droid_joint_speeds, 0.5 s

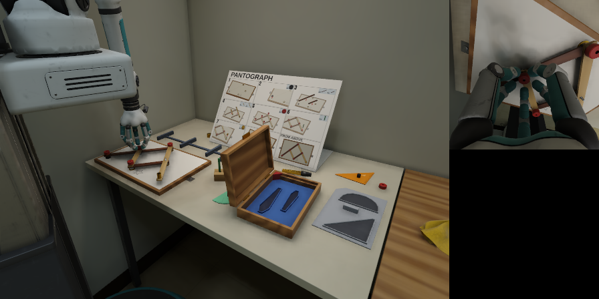R joints -63 58 111 0 10 163, 258 388 841, 0 0 -100, -17 -98 0, 31, tips 0 -24 147, 23 -8 147, 14 19 147, -14 19 147, -23 -7 147. Torso joints 863. Base. Camera 35 -615 1266, 48 76 -43, 84 -54 -2

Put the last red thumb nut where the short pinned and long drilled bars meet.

[0.31, -0.57, 0.44, 0.01, 0.12, -1.08, 0.79, 0.000, 0.000, 0.000, 0.000, 0.000, 0.000, 0.000, 0.000, 0.000, 0.000, 0.000, 0.000, 0.000, 0.000, 0.000, 0.000, 0.000, 0.000, 0.000]
